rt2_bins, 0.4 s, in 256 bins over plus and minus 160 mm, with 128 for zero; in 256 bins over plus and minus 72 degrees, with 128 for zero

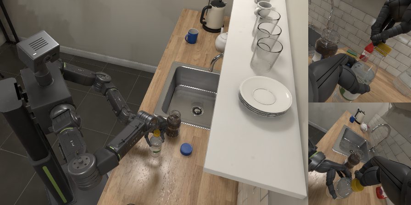R 431 -356 215, 0 1 -100, 94 34 1, 0, tips 23 48 97, 15 44 104, 3 49 105, -10 46 101, -23 44 92. L 426 -363 120, -9 -94 -34, -100 10 -1, 53, tips 13 -9 105, 19 -75 107, 4 -75 106, -10 -75 102, -22 -73 92. Camera 60 -933 1184, 34 57 -75, 88 -48 4

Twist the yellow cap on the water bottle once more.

0 128 128 128 128 128 128 132 128 106 130 128 150 130 128 142 129 128 142 129 127 145 129 128 128 128 128 128 128 135 128 128 128 128 128 128 128 128 128 128 128 128 128 128 128
